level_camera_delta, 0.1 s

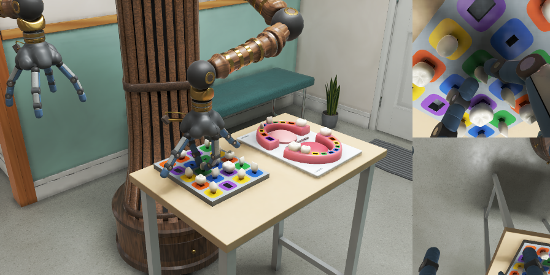R -504 457 1247, 0 100 0, 99 0 13, 195, tips 0 -110 179, 109 0 179, 0 109 179, -109 0 179. L -20 641 1157, 0 100 0, -65 0 76, 18, tips 0 18 179, 146 0 158, 0 -19 179, -143 0 160. Base. Camera 689, -1 43 90, 100 2 0

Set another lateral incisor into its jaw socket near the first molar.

R500500500 L499501500500500500494t500495500i500500500m500505500r497500497 B500500500
